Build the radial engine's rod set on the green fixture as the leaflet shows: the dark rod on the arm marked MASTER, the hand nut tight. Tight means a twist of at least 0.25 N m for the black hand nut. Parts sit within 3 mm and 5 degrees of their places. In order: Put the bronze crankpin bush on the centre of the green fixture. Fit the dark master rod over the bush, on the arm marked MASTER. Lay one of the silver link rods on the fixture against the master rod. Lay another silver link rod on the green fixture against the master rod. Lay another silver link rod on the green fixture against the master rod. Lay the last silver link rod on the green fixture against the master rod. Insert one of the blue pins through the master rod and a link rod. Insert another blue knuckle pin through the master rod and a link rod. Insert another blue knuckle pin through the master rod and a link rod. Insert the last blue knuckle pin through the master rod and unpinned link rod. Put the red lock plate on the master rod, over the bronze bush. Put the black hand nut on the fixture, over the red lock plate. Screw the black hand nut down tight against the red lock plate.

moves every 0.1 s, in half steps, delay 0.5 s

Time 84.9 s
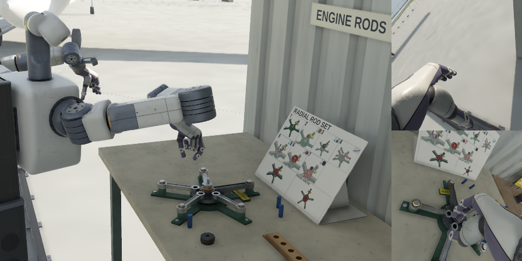C519 R499667673499600498597501477026t515526624i524567625m507567625r490540566l479539560e503603604 L390652806500600500457500410096t515512623i521394624m504394625r487393622l472396602e298621767

R616514460502500498500
R616514462
R616512462
R618510462502500498500e492510468
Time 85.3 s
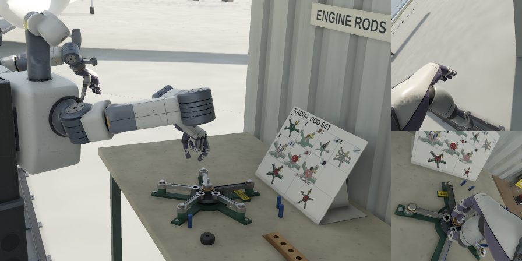C519 R505668671499600497597501477028t515526624i524568625m507568625r490540566l479539560e503603600 L390653806500600500457500410096t515512623i521394624m504394625r487393622l472396602e299621767

R618512460e493508476
R618512460e497506488
R616512462
R618514462502500498500
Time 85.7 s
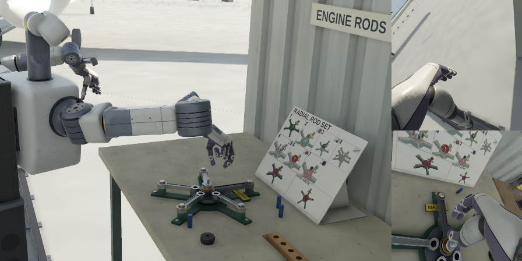C519 R527671664499600498597501477028t515525624i524568625m507568625r490540566l479539560e501608589 L390652806500600500457500410096t515512623i521394624m504394625r487393622l472396602e298621767

R614522464
R608534466
R575548478
R541554488
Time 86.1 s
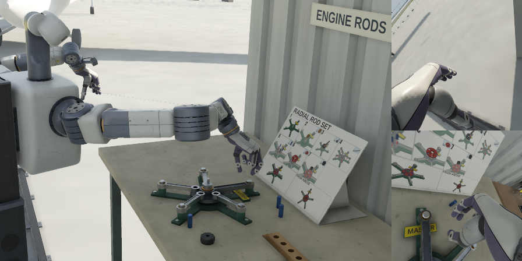C519 R550673656499600499597501477028t515525624i524568625m507568625r490540566l479539560e500610584 L390652806500600500457500410096t515512623i521394624m504394625r487393622l472396602e298621767

R514540499
R504518500
hold
R498500500500500498500
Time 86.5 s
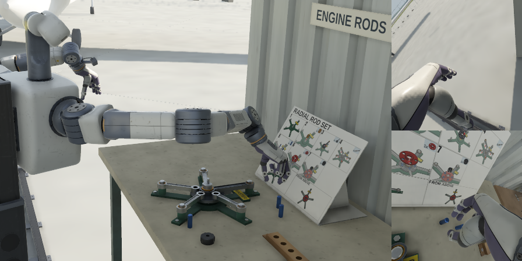C519 R571678648499600499597501477028t515525624i524568625m507568625r490540566l479539560e501612586 L390652806500600500457500410096t515512623i521394624m504394625r487393622l472396602e298621767

R500500500
hold
hold
R500516502502502500500
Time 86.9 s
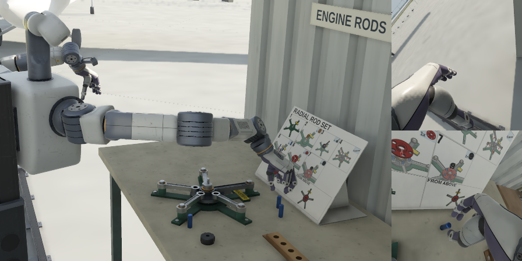C519 R574684648499600500597501477028t515525624i524568625m507568625r490540566l479539560e502615588 L390652806500600500457500410096t515512623i521394624m504394625r487393622l472396602e298621767

R502534502
R502542500
R502538500t500506500i500496500m500495500
R500524500
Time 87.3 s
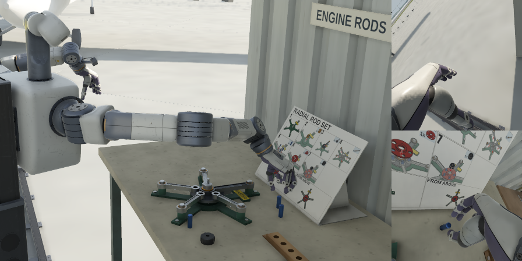C519 R574684648500600500597500477028t515525624i524568625m507568625r490540566l479539560e502615588 L390652806500600500457500410096t515512623i521394624m504394625r487393622l472396602e299621767

R500512500i500496500m500495500
R500504500t500505500i500496500m500495500
Rt500504500i500496500m500495500
Rt500504500i500496500m500495500
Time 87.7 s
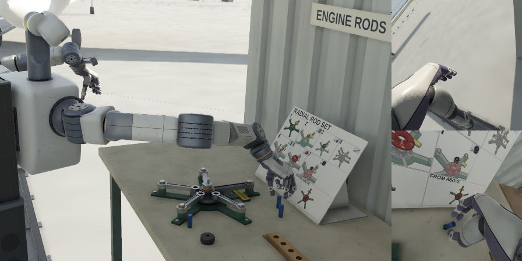C519 R575690648500600500597500476028t515525624i524568625m507568625r490540566l479539560e502617589 L390652806500600500457500410096t515512623i521394624m504394625r487393622l472396602e298621767

Rt500505500i500495500m500495500
Rt499500500i500495500m500499500
Ri500495500
Rt500503499i499500500m499498499
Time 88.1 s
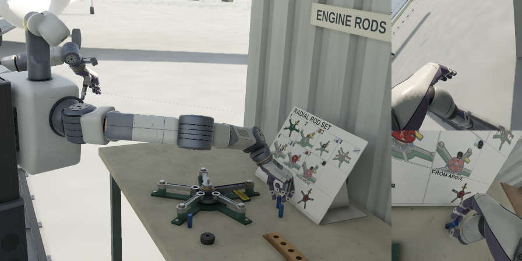C519 R575693648500600500597500476015t515532625i524563625m507562625r490540566l479539560e503619589 L390652806500600500457500410096t515512623i521394624m504394625r487393622l472396602e299621767

Rt501509497i499499499m499495498l500500499
Rt502512497i499498499m499494498r500500497l500500497
R498486500
R496462502i499496499r500500497
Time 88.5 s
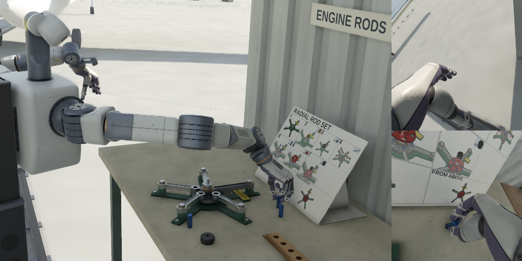C519 R575693648500600500597500476010t515534625i524558626m507559626r490540566l479539560e503619589 L390652806500600500457500410096t515512623i521394624m504394625r487393622l472396602e299621767

R480442507t500509497i499495498r500500497l501501498
R453434516m500494497l501501498
R423442524t500510497m500493497r500500497l501501498e489468475
R404456529t500511497i499495498r500500497l500500498e491476479
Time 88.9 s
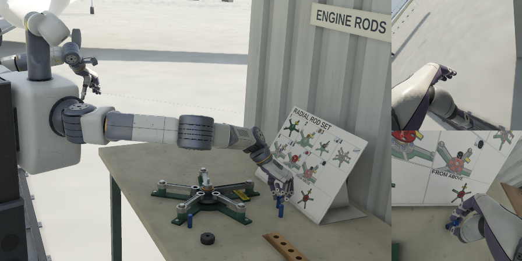C519 R575692648500600500597500476007t516536624i524558626m506558626r490540564l479539557e503618589 L390652806500600500457500410096t515512623i521394624m504394625r487393622l472396602e299621767

R394470530t500512496l500500498e493480486
R392476532r500501497l500500498e495492488
R394476532l500501498e498488500
R394478534
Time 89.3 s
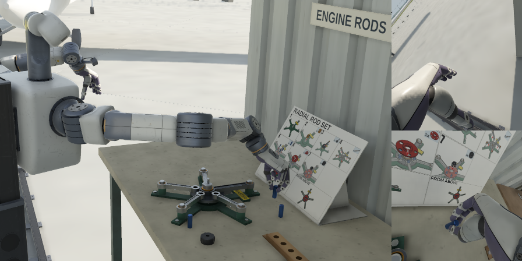C519 R569682650500600501597500476007t516536624i524557625m506558626r490540561l479540555e502616587 L390652806500600500457500410096t515512623i521394624m504394625r487393622l472396602e299621767

R392478534
R390478534m500493497r500501499l500501499
R392484532
R396498533
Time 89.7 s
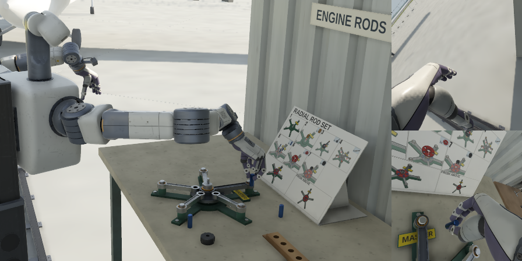C519 R549676656501600501597499476007t516536624i524557625m506558626r490540558l479541553e500612583 L390653806500600500457500410096t515512623i521394624m504394625r487393622l472396602e299621767

R419520526t499511497r499502499
R449542517500498502500
R480544507e505506520
Re502502508
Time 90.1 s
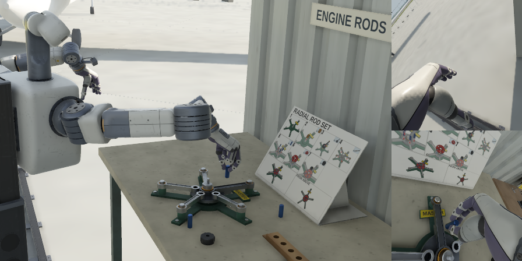C519 R529672662501600501597499476007t516536624i524557625m506558626r490541557l478542552e500609585 L390652806500600500457500410096t515512623i521394624m504394625r487393622l472396602e299621767

R498506500
R498500500
hold
hold
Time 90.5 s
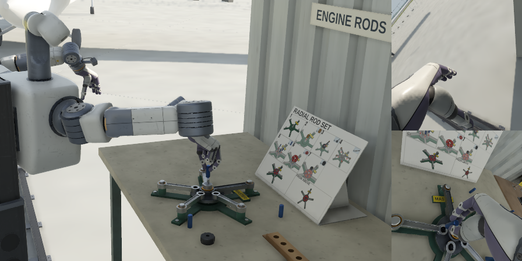C519 R515676667500600500597500477007t515536625i524557625m506558626r490543556l478542551e502609591 L390653806500600500457500410096t515512623i521394624m504394625r487393622l472396602e299621767

R500502500498500500500
R498506500494500500500
R498510502494500500500
R498514502494500500500
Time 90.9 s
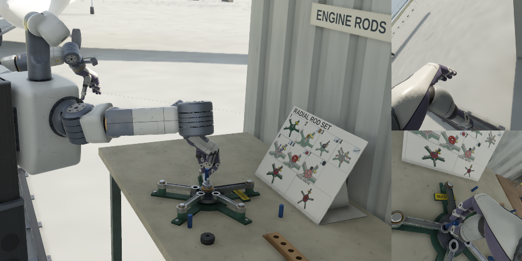C519 R514678667500600501597500477007t515536625i524557625m506558626r490543556l478542551e503610592 L390652806500600500457500410096t515512623i521394624m504394625r487393622l472396602e299621767

R500516500
R500520500
R500520500
R498520502
R498520502
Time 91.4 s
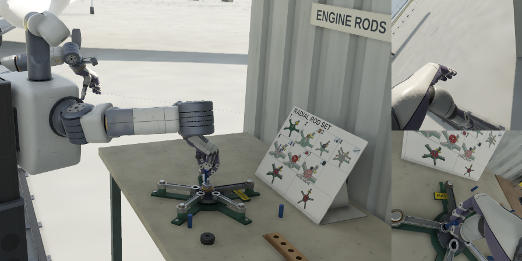C519 R514679667500600498597499477007t515536625i524557625m506558626r490543556l478542551e503610594 L390652806500600500457500410096t515512623i521394624m504394625r487393622l472396602e299621767

R500520502
R500514500
hold
hold
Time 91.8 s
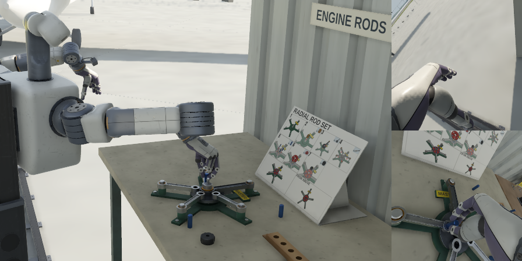C519 R514683667500600496597499477007t515536625i524557625m506558626r490543556l478542551e504611596 L390652806500600500457500410096t515512623i521394624m504394625r487393622l472396602e299621767

Rt499509497i499497499m500494498
R500500500t500503499i500499500m500498499
Rt500499500i500501500m500501500
Rt500497500i500503500m500503500
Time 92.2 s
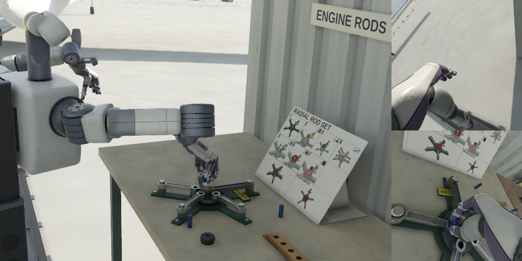C519 R514686667500600496597499477007t515536625i524557625m506558626r490543556l478542551e504613597 L390652806500600500457500410096t515512623i521394624m504394625r487393622l472396602e299621767

Rt500495500i500505500m500505500
Rt500490499i500511500m500510499r500498504l501498503
Rt500492499i500508500m500507499r500499504l500499503
Rt500495499i500504500r500498507l500499504
